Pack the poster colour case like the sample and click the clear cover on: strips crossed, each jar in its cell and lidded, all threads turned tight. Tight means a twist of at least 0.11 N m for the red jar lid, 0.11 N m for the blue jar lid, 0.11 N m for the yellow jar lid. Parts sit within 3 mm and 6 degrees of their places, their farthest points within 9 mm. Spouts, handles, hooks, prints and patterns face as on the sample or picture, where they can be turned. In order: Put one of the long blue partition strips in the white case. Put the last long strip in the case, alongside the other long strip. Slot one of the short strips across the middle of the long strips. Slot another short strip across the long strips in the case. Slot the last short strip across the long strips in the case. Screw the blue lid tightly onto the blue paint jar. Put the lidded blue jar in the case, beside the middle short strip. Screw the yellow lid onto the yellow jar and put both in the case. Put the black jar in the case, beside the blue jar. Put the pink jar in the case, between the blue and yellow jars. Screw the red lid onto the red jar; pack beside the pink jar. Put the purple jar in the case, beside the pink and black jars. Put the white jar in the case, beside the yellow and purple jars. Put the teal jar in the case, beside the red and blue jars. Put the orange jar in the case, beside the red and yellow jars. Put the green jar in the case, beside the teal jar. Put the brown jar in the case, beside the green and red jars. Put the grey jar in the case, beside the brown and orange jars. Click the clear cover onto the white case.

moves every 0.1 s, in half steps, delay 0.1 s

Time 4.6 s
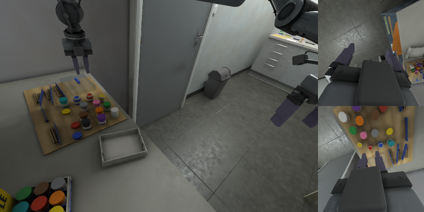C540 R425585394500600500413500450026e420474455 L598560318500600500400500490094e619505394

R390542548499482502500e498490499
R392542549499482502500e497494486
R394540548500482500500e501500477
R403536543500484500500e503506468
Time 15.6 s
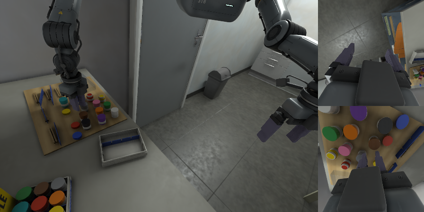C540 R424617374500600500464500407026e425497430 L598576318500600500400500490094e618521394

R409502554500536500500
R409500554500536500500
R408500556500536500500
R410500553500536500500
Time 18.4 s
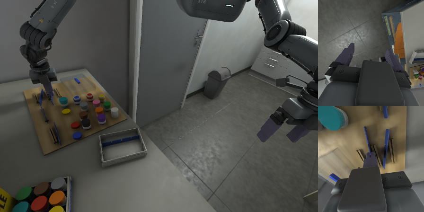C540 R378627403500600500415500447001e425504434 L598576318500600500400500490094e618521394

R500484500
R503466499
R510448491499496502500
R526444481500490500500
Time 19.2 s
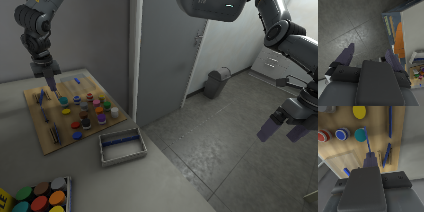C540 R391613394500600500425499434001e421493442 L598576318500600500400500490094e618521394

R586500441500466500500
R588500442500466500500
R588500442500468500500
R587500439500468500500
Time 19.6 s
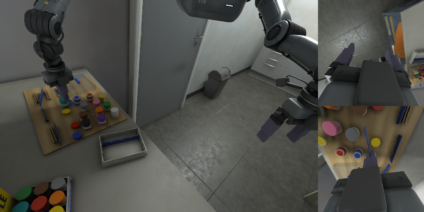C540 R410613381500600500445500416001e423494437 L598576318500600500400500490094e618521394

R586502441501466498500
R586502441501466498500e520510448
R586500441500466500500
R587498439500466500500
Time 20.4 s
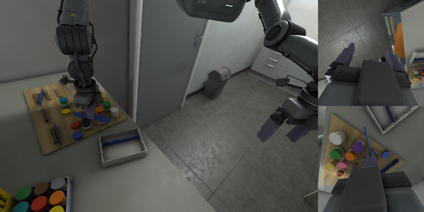C540 R449613355500600500493500400001e433500415 L598576318500600500400500490094e618522394

R587500444500468500500
R585500443500468500500e558506436
R586502441500466500500
R584504441500468500500
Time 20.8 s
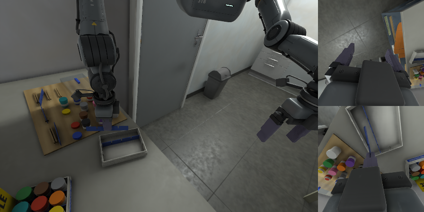C540 R468613342500600500519500402001e444503401 L598576318500600500400500490094e618521394

R570514454500474500500
R552522466500480500500
R527528483500488500500
R509530495
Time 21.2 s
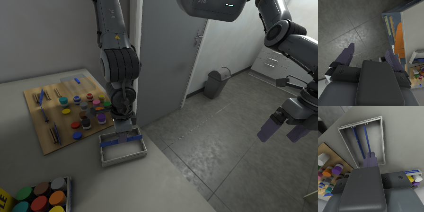C540 R482617333500600501537501407001e459506390 L599576318500600500400500490094e619521394

R500522500
R500510500
hold
R498500499
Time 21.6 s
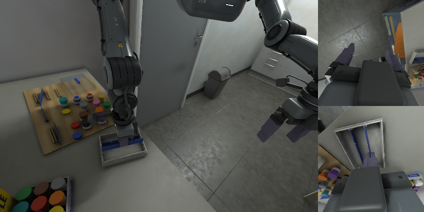C540 R482620333500600500537500407001e462509389 L599576318500600500400500490094e619521394

hold
hold
R501500503
R503502503500498500500
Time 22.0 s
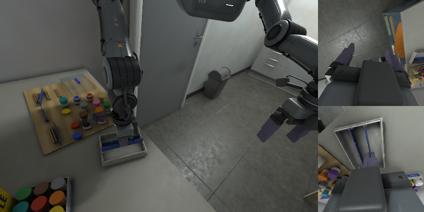C540 R482620332500600500537500407001e462509389 L598576318500600500400500490094e619521394

hold
R502504501
R500506500
R500508500
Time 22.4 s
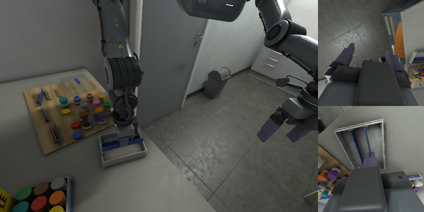C540 R482621333500600500538500408001e462509389 L598576318500600500400500490094e619521394

R500508500
R500508500
hold
hold
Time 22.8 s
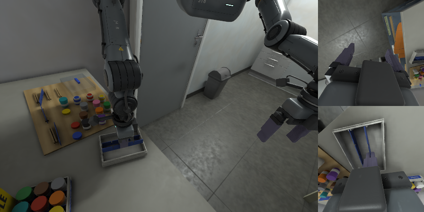C540 R482623333500600500538500407001e462510389 L598576318500600500400500490094e619521394

hold
R500506500
R500514500
R502516501
R500516500
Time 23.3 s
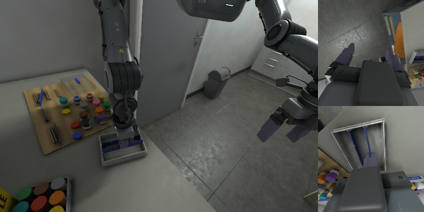C540 R482624333500600500538500407001e463511389 L598576318500600500400500490094e619521394

R500514500
R500510500499500502513
hold
hold
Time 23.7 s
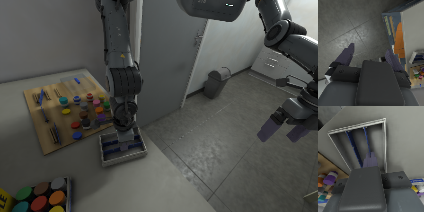C540 R482627333500600500538500408001e465513389 L598576318500600500400500490094e619521394

hold
hold
hold
R500482500
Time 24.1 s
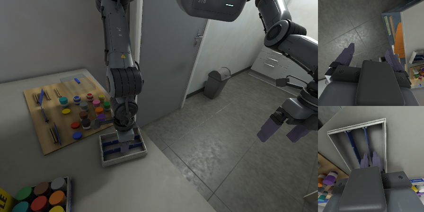C540 R482627333499600500538500408014e465513389 L598576318500600500400500490094e619521394

R495464502499502497500
R476454509499508497500
R455456524500516500512
R433470539502526501500
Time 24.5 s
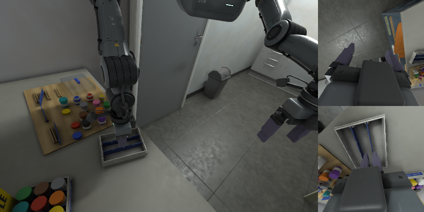C540 R479620335500600500534499406014e459509391 L598576318500600500400500490094e619521394

R416484549502534501500e434478548
R407494554500536500500e435482555
R407498554500536500500e441488557
R408502552500536500500e449490558
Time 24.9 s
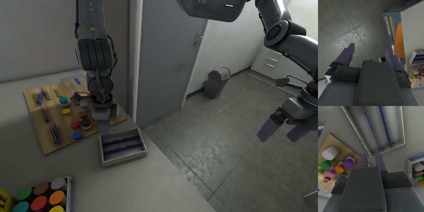C540 R460616345500600500509500400026e445504401 L598576318500600500400500490094e618521394

R408502552500536500500e454492556
R406500551500536500500e460488552
R405502553500536500500
R408502552501536498500
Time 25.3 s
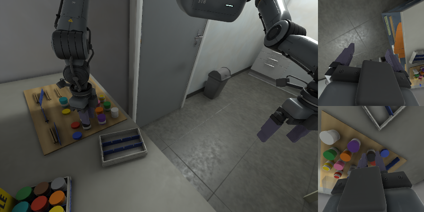C540 R440616357500600500482500402026e434502413 L598576318500600500400500490094e618521394

R407502554500536500500
R408502552500536500500
R406502551500536500500
R406500551500536500500
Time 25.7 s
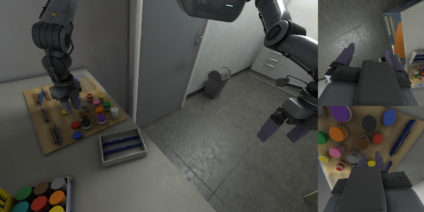C540 R419617368500600500455500411026e428500424 L598576318500600500400500490094e618521394

R407500554500536500500
R407502554500536500500
R408502552500536500500
R409500550500536500500
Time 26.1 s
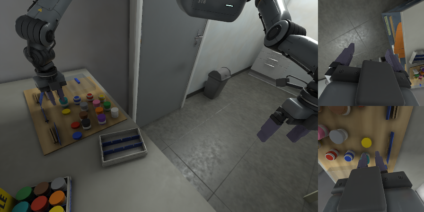C540 R399617380500600500432500426026e425499431 L598576318500600500400500490094e618521394

R406500551500536500500
R408500552500536500500
R414502548499534502500
R434502537499526502500
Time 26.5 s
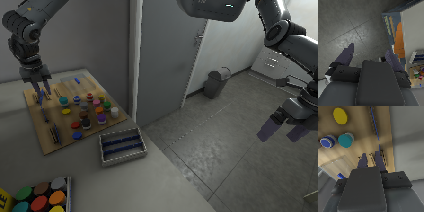C540 R378617391501600500415500448026e426502431 L598576318500600500400500490094e618521394

R457500525500516500500
R477500512500508500500e506510492
R489500504502504501500
R497500501
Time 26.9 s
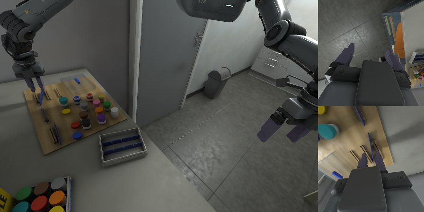C540 R370617396500600500409500458026e428507429 L598576318500600500400500490094e618521394

R500502500
hold
hold
R500510500
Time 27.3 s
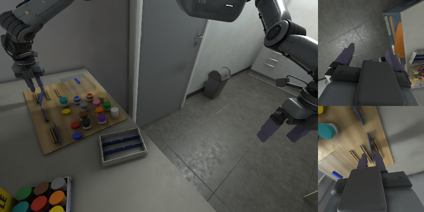C540 R370617396500600500409500458026e428508428 L598576318500600500400500490094e618521394

R498520499
R499530502
R500534500
R500530500
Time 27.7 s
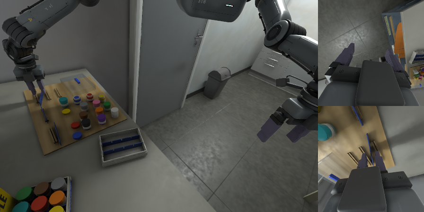C540 R369622396500600500409500458026e431513426 L598576318500600500400500490094e618521394

R500524500500500500474
R497514501
R500508500
hold
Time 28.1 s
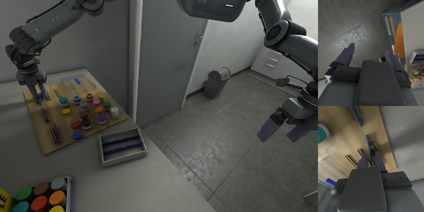C540 R369627396500600500409500458026e435521424 L599576318500600500400500490094e618521394

hold
hold
hold
hold
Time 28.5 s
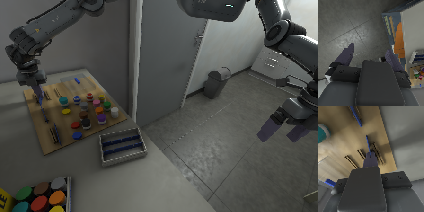C540 R369627396500600500409500458001e436521424 L598576318500600500400500490094e618521394

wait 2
R500486500
R501468498
R510448491
R529442484
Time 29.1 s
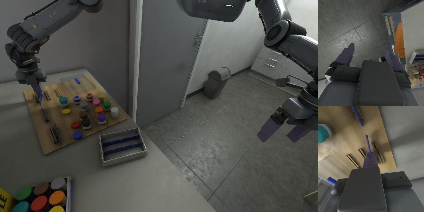C540 R369624396500600500409500458001e433516425 L599576318500600500400500490094e618521394

R556452472500500500500
R578470460500502500500
R592486453
R596496450
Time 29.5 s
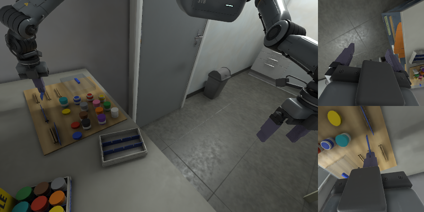C540 R380613390499600500409499458001e424500434 L598576318500600500400500490094e618521394

R594500449
R593500451
R593500451501502498500
R593500451e509504473
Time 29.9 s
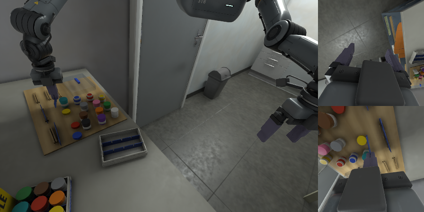C540 R401613379499600500409499459001e424498434 L598576318500600500400500490094e618521394

R593500451e512502468
R593500451
R593500451500502500500
R592502453
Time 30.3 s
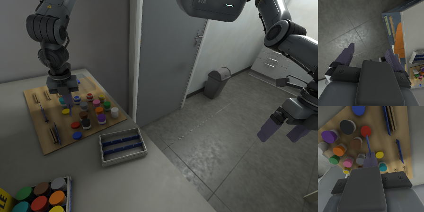C540 R422613368500600500409500460001e427499427 L598576318500600500400500490094e618521394

R593500451
R591500450
R592500448498502499500
R593500451
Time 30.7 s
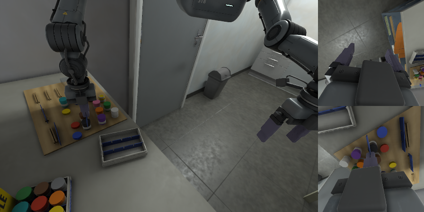C540 R442613357500600500408500460001e432503418 L598576318500600500400500490094e618521394

R593500451
R593500451e547512442
R591502450500502500500
R588504453
